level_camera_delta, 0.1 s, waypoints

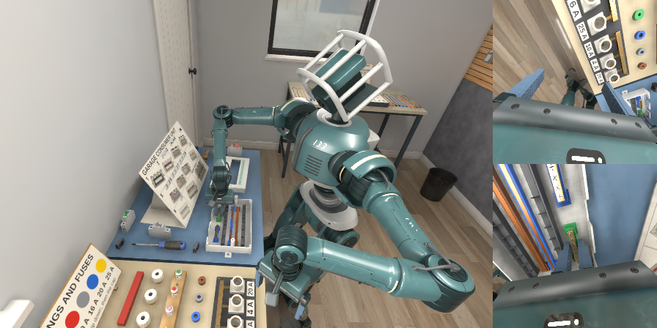R -63 828 792, 0 100 0, -100 0 2, 13. L 122 650 342, 1 100 -1, -77 1 64, 110. Base. Camera 847, 4 58 81, 100 -6 0

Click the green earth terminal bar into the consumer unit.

R500500500500500499510 L501500500501500501500 B500500500
